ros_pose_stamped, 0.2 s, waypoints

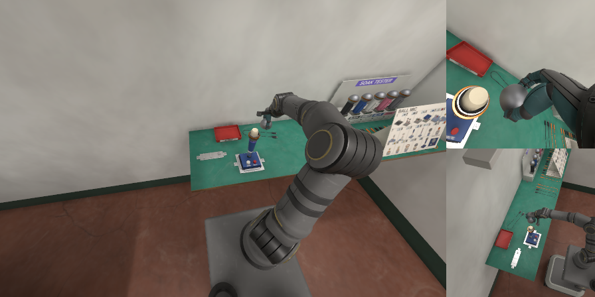R 533 -173 1060, -1 0 -100, 96 -28 -1, 53, tips 13 6 105, 20 72 105, 5 71 105. Base. Camera 14 144 1558, 62 -12 -78, -18 -98 0
pose: {position: {x: 0.5332, y: -0.1732, z: 1.0601}, orientation: {x: -0.801, y: -0.599, z: 0.005, w: 0.001}}
gripper: {position: 0.0529}
thumb: {thumb_x: 0.0131, thumb_y: 0.0059, thumb_z: 0.1046}
index: {index_x: 0.0196, index_y: 0.0717, index_z: 0.1054}
middle: {middle_x: 0.0051, middle_y: 0.0712, middle_z: 0.1053}
base: {forward: 0.0000, left: 0.0000, turn_left: 0.000}

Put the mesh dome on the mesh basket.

pose: {position: {x: 0.5144, y: -0.1127, z: 1.0660}, orientation: {x: -0.788, y: -0.616, z: 0.008, w: 0.007}}
gripper: {position: 0.0386}
thumb: {thumb_x: 0.0132, thumb_y: 0.0128, thumb_z: 0.1046}
index: {index_x: 0.0202, index_y: 0.0693, index_z: 0.1054}
middle: {middle_x: 0.0051, middle_y: 0.0680, middle_z: 0.1044}
base: {forward: 0.0000, left: -0.0001, turn_left: 0.000}
